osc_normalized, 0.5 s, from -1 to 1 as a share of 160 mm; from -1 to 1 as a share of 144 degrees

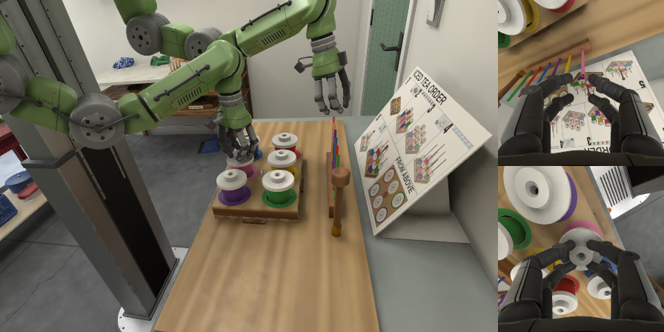R 370 42 126, 0 0 -100, -86 50 0, 15, tips 19 -15 144, 18 16 144, -18 15 144, -18 -15 145. L 633 137 216, 23 -11 -97, 42 91 -1, 22, tips 18 18 147, 18 -20 146, -18 -19 147, -18 20 146. Base. Camera 579 -597 524, -23 80 -55, 97 20 -12

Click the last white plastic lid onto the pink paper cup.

[-0.007, -0.006, 0.025, 0.000, 0.000, 0.000, 0.47, -0.006, -0.050, 0.012, 0.000, 0.052, 0.009, 0.000, 0.061, 0.013, 0.000, -0.083, 0.011, 0.061, -0.007, -0.166, 0.001, 0.000, 0.002, 0.71, 0.003, 0.000, -0.001, 0.000, 0.004, 0.005, 0.000, 0.009, 0.000, 0.000, -0.002, 0.000, 0.000, 0.000, 0.000]
